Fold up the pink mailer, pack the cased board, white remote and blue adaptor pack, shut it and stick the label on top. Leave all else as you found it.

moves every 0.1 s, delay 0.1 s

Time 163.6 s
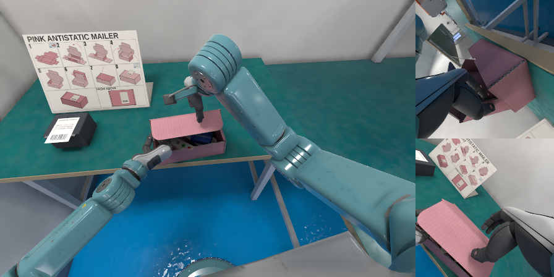C552 R492587345500600503470497595050t515514624i521579626m504580625e551587304 L459611343477510597403500477000t515471624i520458622m504457624e406602233 E486552

Re506501500
R500502500
hold
hold
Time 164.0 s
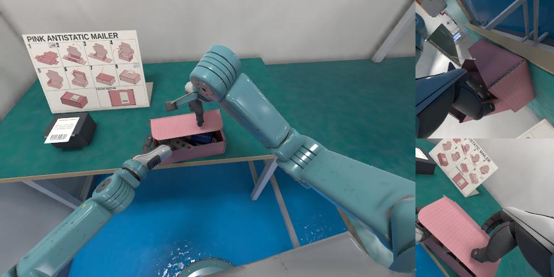C552 R491590345499600503471497596050t515514624i521579626m504580625e554587304 L459610343477510597403500477000t515471624i520458622m504457624e405602233 E486552

Lt502493498i499506497m500501499
L500501499t499500500i500499500m500501500
L500501497t500501500m500499500
L501501494
L503500485t501501500i501500501m500498500
R500501500501500500500i500499500m500499500 L505500474t501502500i500499501m500498500
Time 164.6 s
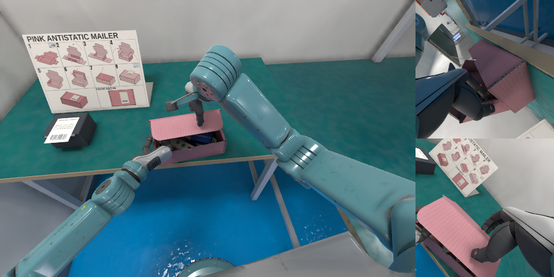C552 R492590345499600503470497595050t515514624i521579626m504580625e554587304 L459611342477510597403500477002t515473624i520456623m504455624e405602232 E486552

R500504498508500502500t500501500 L506499464t501507500i500488502m500488501
R500508495515501503500t500502500i500498500m500498500 L505499461t500508500i500480502m500482501
R501510494519501504500t501505500i500497500 L498499465t500505501m500485501
R500511494520500505500t501507499i500495499 L489498472t500500501i501487501m500488501
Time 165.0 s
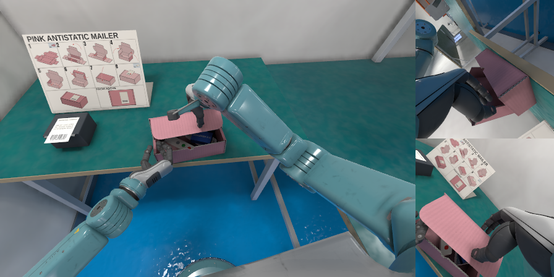C552 R491591345497599513471486595049t515515624i521579626m504579625e558590301 L462611329477511597403500477016t515478624i520448625m504446624e405603220 E486552

R500512495520500505500 L478497480t500497500i501494500
R500513497520500504500t501507499i500495499m500498499 L472496486t500495500
R500513497520500504500m500497500 L480497493t500495500
R500512498520500504500 L492499498t500496500
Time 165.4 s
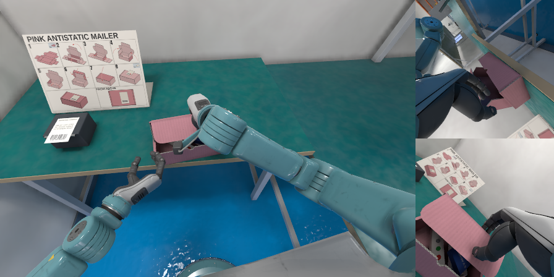C552 R491595344491591541473458587043t515519624i521576625m504578625e567596294 L454610319477511597403500477028t515477624i521434625m504434625e399599209 E486552

R500512498520500505500i500497500e519508482 Lt500497500
R500513498520500505500t500505500i500496500m500498500
R501517496520500504500t501506500i500495500
R501521493518500504500t501507499i500494499m500497499
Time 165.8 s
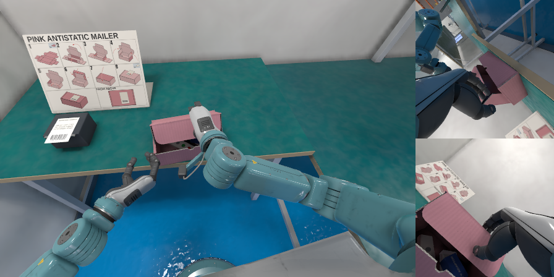C552 R491599344486575565477434571038t515522623i521574625m504575625e574600286 L452609319477510597403500477024t515473624i521434625m504434625e398599208 E486552

R502523491511499502500t501508499i500493499m500497499
R501522492503499500500t501509498i500492499m500496499
R501515495493500498500t501509498
R501508497485501497500t500504500i500496500m500499500e497498505
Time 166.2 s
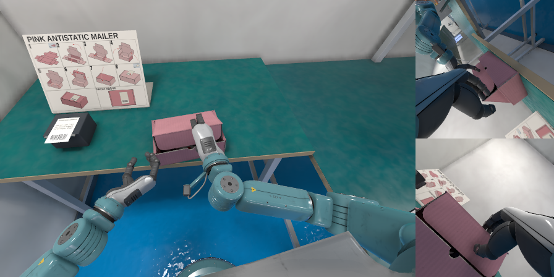C552 R492606340483563576479422559032t515526623i521572625m504572624e578603279 L452609319477510597403500477024t515473624i521434625m504434625e398599208 E486552

R500504499480500496500t500499500i500501500m500501500
R500503499480500495500
R501504498481500495500t500496500i500503500m500502500
R501506497482500496500t500499500i500499500m500500501
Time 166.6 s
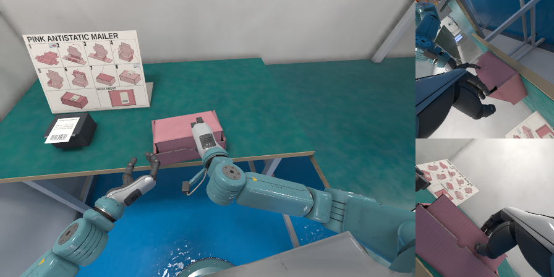C552 R493609339487580559476440576030t515527623i521572625m504572624e576602281 L452609319477510597403500477024t515473624i521434625m504434625e398599208 E486552

R501509496484500497500t500498500i500501500m500501500
R501513496486500497500t500497501i500502500m500502500
R500519497490500498500t500489501i500509500m500508500
R500523498494500498500t500489501i500511500m500509500e502501499
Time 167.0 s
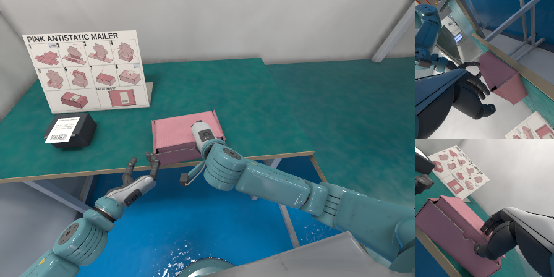C552 R493613336491592539473460588035t515525623i521574625m504575625e573602283 L452609319477510597403500477024t515473624i521434625m504434625e398599208 E486552

R500517500497500499500t500491500m500509500
R501507501t500495500i500502500m500507500
hold
Ri500497500m500505502
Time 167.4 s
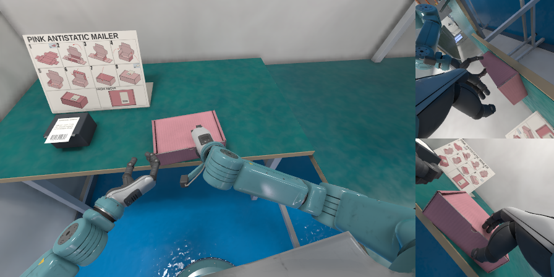C552 R493618336492594534473465590054t515514624i521584625m504582623e573602283 L452609319477510597403500477024t515473624i521434625m504434625e398599208 E486552

Ri500497501
Rt500499500i500497501m500500501
Ri500496501m500498501
Rm500495500 L499501501
Ri500496500
Ri500496500m500494499
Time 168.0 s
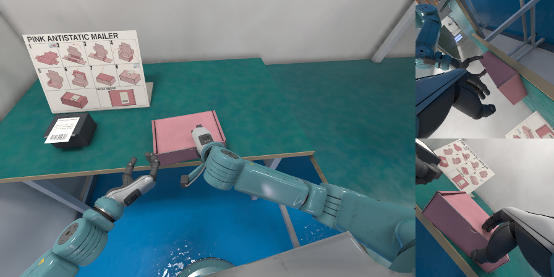C552 R493618336492593535473464589057t515512624i521582626m504586626e573602283 L452609319477510597403500477024t515473624i521434625m504434625e398599208 E486552

hold
Ri500496500m500494500
Rm500494500
R501501500 L493498501500499496500t500498500i500501500m500501500
R501494499 L480495502500497489500t500494499i500504499m500502499
R501479497m500494499 L471492502499496483500t500498500i500501500m500501500
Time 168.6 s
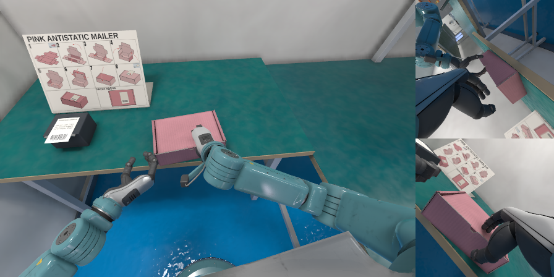C552 R493618336492594534473465590054t515512624i521580626m504582625e573602283 L450609319476511597403504476023t516472624i521434625m504434625e398599207 E486552

R501460495i500501500m500499500 L467491502499495481500t500501500
R502460496499496499500t500502500i500498500m500499500 L466491503500495481500
R504475499498489497500t500506500i500496499m500499500 L467492503500495481500
R506489503497484496500t500505500i500497500m500498500e520485514 L467491503500495481500
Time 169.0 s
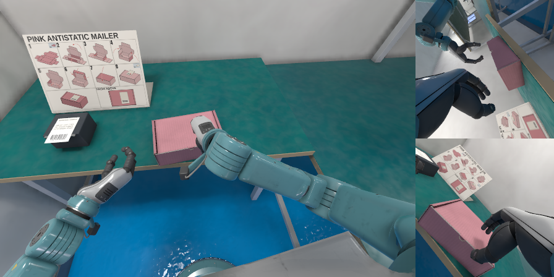C552 R494604334492594533469467589050t515513624i521578626m504578625e571600287 L436606320474519595409530470021t515471624i521435625m504435625e400598201 E486552

R506494504497482496500t500504500i500498500e525483513 L467491503500495481500
R506494503497481496500t500508500i500495500m500497500e525483512 L467491503499495481500
R506495503497481496500t500499500i500499500m500500501 L467491503499495481500
R506495503497482496500t500506499i500495499m500497499 L467492503500495481500
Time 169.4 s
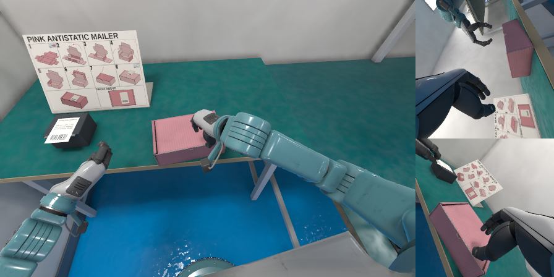C552 R497602335490596526444473579040t515520624i521573625m504575625e579594293 L422602321475527593423553463022t515472624i521435625m504435625e401598197 E486552

R506494504497482497500t500499500i500501500m500499500 L467491503500495481500
R506494503497481497500 L466491503500495481500
R506495503497481496500 L466491503500495481500
R506495503497482496500 L467492503499495481500
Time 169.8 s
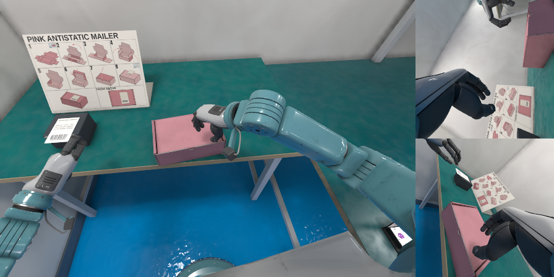C552 R499599336489597520424479562039t515520624i521573625m504574625e588586296 L408599322477534591444572459022t515472624i521435625m504435625e400597197 E486552

R505495503497482496500i500501500 L467491503499496481500
R506495503497482496500 L466491503500495481500
R505494503497482496500 L466491503500495481500
R506494504497482496500 L466492503500495481500
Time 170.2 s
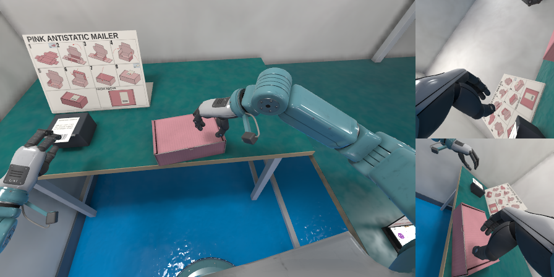C552 R502597337491599514409486540040t515520624i521574625m504574625e592579300 L394595323482541589468584455022t515472624i521435625m504435625e398596198 E486552

R505495504497481496500 L466491503500495482500
R505495503497481496500 L466492502499495482500
R505494502497482496500 L467492502499495481500
R505494503497482496500 L474493502500496485500
